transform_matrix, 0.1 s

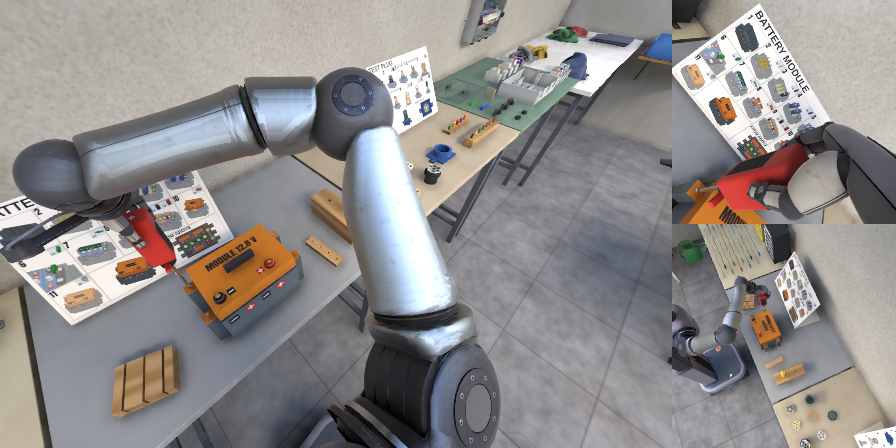R 543 -56 299, -2 -9 -100, 99 -14 -1, 34, tips 21 15 104, 18 63 106, 3 61 105, -11 59 102. Base. Head -48 49. Camera 104 -60 645, 44 -49 -75, -75 -66 0
matrix: 0.140 0.990 -0.019 0.543 0.986 -0.141 -0.087 -0.056 -0.089 -0.007 -0.996 0.299; gripper: 0.034; thumb: 0.021 0.015 0.104; index: 0.018 0.063 0.106; middle: 0.003 0.061 0.105; ring: -0.011 0.059 0.102
base: 0.000 0.000 0.000
head: -0.844 0.847

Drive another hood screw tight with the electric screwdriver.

matrix: 0.140 0.990 -0.019 0.543 0.986 -0.141 -0.087 -0.056 -0.089 -0.006 -0.996 0.299; gripper: 0.019; thumb: 0.018 0.055 0.087; index: 0.017 0.038 0.097; middle: 0.004 0.050 0.101; ring: -0.010 0.053 0.100
head: -0.842 0.845
